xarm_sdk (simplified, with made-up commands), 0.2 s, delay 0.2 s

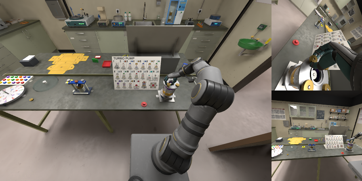R 492 -89 200, 1 4 -100, 31 95 5, 20, tips 11 21 105, 20 55 105, 5 53 105. Base. Head 0 50. Camera 16 158 687, 64 0 -77, 0 -100 0
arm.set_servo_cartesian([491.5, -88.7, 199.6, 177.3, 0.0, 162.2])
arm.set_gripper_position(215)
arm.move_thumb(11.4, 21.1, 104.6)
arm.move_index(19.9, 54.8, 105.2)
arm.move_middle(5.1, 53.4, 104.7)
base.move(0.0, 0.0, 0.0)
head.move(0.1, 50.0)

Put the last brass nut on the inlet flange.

arm.set_servo_cartesian([490.4, -90.8, 198.2, 177.1, 0.2, 105.2])
arm.set_gripper_position(53)
arm.move_thumb(13.4, 25.3, 103.4)
arm.move_index(20.0, 52.6, 104.5)
arm.move_middle(5.1, 52.0, 104.9)
base.move(0.0, -0.2, 0.0)
